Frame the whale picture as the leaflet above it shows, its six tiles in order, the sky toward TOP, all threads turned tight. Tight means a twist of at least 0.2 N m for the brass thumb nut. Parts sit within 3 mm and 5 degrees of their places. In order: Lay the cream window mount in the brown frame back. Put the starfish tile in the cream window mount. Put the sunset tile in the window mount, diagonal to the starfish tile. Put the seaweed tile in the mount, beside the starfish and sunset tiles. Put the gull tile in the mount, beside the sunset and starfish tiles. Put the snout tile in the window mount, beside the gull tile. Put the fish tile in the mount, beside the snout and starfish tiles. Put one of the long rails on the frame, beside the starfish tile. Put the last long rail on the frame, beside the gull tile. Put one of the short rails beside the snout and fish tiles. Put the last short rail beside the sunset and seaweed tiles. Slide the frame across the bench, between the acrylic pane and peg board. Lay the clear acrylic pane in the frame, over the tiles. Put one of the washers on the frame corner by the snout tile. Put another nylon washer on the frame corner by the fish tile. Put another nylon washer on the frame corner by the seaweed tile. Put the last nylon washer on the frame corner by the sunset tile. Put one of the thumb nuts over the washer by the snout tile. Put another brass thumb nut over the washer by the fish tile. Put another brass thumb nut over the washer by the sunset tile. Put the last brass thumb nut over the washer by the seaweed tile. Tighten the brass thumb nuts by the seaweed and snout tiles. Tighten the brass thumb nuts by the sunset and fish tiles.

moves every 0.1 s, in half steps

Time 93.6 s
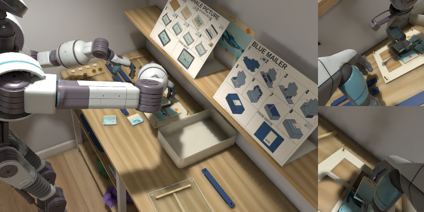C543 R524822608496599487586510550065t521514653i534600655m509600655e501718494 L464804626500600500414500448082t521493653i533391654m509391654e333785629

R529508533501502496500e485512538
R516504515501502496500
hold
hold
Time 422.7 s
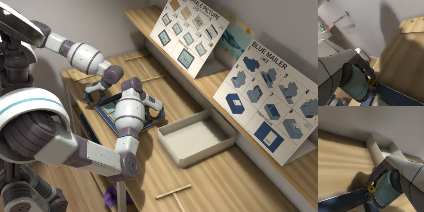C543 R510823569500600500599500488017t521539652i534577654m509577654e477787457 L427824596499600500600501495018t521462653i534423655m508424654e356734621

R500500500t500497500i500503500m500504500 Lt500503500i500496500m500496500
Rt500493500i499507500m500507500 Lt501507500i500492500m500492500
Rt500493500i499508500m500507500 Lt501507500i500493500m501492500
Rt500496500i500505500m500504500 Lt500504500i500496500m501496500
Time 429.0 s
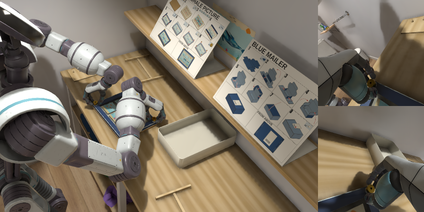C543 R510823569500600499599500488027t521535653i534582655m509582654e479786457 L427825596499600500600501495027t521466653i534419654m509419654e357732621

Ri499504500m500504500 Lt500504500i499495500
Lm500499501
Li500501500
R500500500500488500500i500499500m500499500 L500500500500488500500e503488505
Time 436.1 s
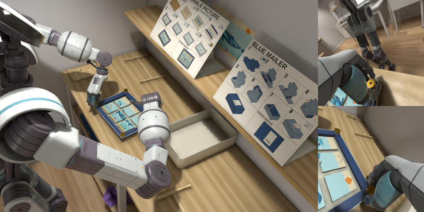C543 R510823569502600498532501595032t521532653i534584655m509584654e508767429 L426824596498600501526500597031t521468653i533417654m509417654e338725621

R502498498501422504500 L500500500498422498500e436462495
R504500499501426504500 L498502500498426498500
R504498501501428504500 L498500502498428498500
R502500500499428504500e520460538 L498500502500428498500
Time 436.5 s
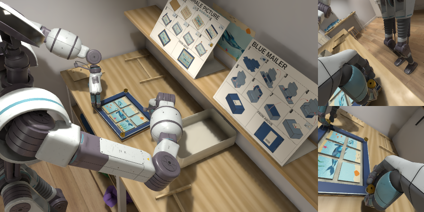C543 R511824569501600499471501596032t521532653i534584655m509584654e516756431 L426824596498600500465499594031t521468653i533417654m509417654e326718620

R502500502500426502500 L498500500500426498500
R504500503500424502500 L498502500501424496500
R500500502499432504500t500501500i500498500m500499500 L498502500501430496500t500498500i500501500m500502500
R500498502500458502500t500505500i500495500m500495500 L498498498499458496500t500495500i500504500m500505500
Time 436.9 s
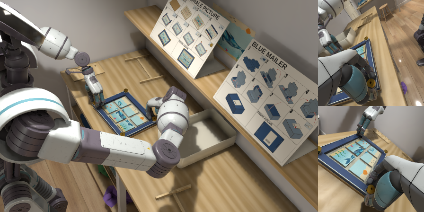C543 R511824569501600500428500570031t521533653i534583655m509584654e516752443 L426825596498600500424499565030t522467653i533417654m509417654e316710618

Rt500508500m500492500
Rt500504500i500495500m500496500 L500500498500498498500t500496500i500504500m500505500
Rt500503500i500495500m500496500 L502500500t500496500i500504500m500505500
Rt500498500i500495500m500501500 Li500504500
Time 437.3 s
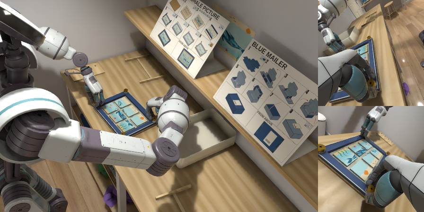C543 R511824569501600500426501568020t521538653i534578655m509579654e516752445 L426825596499600500422499563020t522462653i533421654m509422655e314709617

Rt500505499i500498499m500497499 Lt500496500i500504500m500499500
Rt501514496i499495498m499493497 Lt500495499i500502500m500503499
Lt501485495i499506497m500508496
Rt501514496i499494498m499493497 Lt502479493i499509496m499512495
R500498500500506500500t501516495i499492497m500492497 L500500500500508500500t501482494m499510496
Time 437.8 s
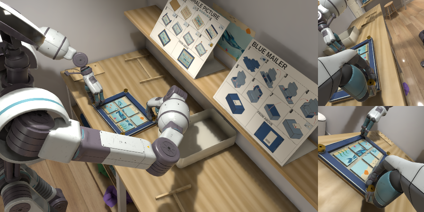C543 R511824569501600500427501568016t522541652i534576654m508577654e516752445 L426825596499600500423499563014t522459653i534424654m509425654e314709617

R500500500500536500500t502519493i498491496m500490496e508498467 L500500500500540500500t501481494i499509498m499511496
R500500500500566500500i498491497 L500500500500570500500t501479493i498510497m500511496
R500498498502576500500t503523492i498490497m499489496e503516438 L502500498500582500500t502477492i498511497m500512495
R498498500502572500500t503525491i498487496m499488495 L502500498500580502500t502475491i498512496m500513494e563542513
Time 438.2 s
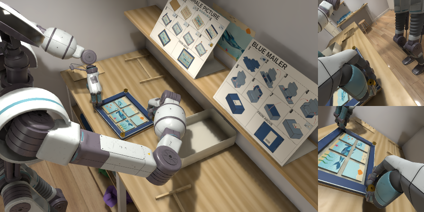C543 R511824569500600499464501593014t521542652i534576654m508576653e517753435 L426825596500600500461500592013t522459653i534425654m509426654e321715619

R498498500502570500500t504528489i497485495m499486494 L502500498500578502500t502474490i498512496
R498498500502570498500 L502500500502578502500t502476491i498511496
R498498500500572498500t504528489 L500500500502578502500t501478492i498510497m499511495
R498500500500576498500 L500500500502580502500t501480493i498509497m499510496
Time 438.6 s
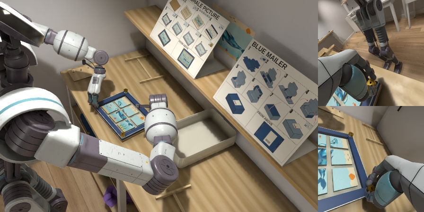C543 R511824569500600499515501599013t521542652i533575654m508575653e514758429 L426825596500600500517500599013t522459653i534425654m509425654e334723621

R498500502500582498500 L500500500502590502500t501481494e576528507
R498500502500590498500 L502500498502598502500i498508497
R500500502500596498500t504527490i498486495m500488495 L502500498502604502500t501482494m500509496
R500498502498598498500 L500500498502606502500
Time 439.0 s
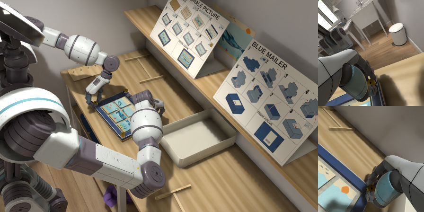C543 R510824569499600500566500575013t520542652i533575654m508575653e503772432 L427825596500600499571500570013t522459653i534425654m508426654e348729622

R500498502498598498500e436550578 L500500498504606503500t501482494e559510502
R500500502496598497500t504525490i498487495m500489495 L500500498504606501500
R500498500496598497500e432528598 L500500498502606500500
R500498500496590497500t504524491i497489496 L498500498502596500500t501480493m500509496
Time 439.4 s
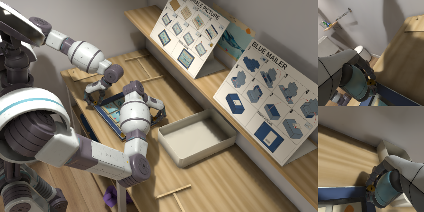C543 R510824569499600501599501513013t520542652i534574654m508575653e489781449 L427825595500600499600500500013t522459653i534425654m508426654e357730622

R500498500496556497500m500490496 L498500500502560500500
Rt504523492
Ri498489496
hold
